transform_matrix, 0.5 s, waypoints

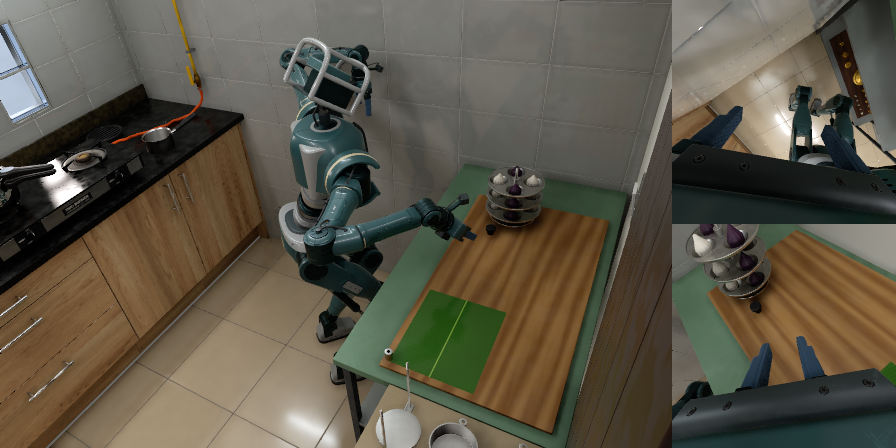R 318 -440 154, 68 18 -71, 25 -97 0, 35. L 251 299 266, 0 0 -100, 0 -100 0, 110. Base. Camera -265 -1489 1143, 15 78 -61, 95 -27 -12
right matrix: 0.685 0.247 0.685 0.318 0.172 -0.969 0.178 -0.440 0.708 -0.004 -0.707 0.154; gripper: 0.035
left matrix: 1.000 0.001 0.000 0.251 0.001 -1.000 -0.001 0.299 0.000 0.001 -1.000 0.266; gripper: 0.110
base: 0.000 0.000 0.000

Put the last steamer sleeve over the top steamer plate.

right matrix: 0.602 0.528 0.598 0.171 0.376 -0.849 0.371 -0.568 0.704 0.002 -0.710 0.115
left matrix: 1.000 0.001 0.000 0.251 0.001 -1.000 0.000 0.299 0.000 0.000 -1.000 0.267
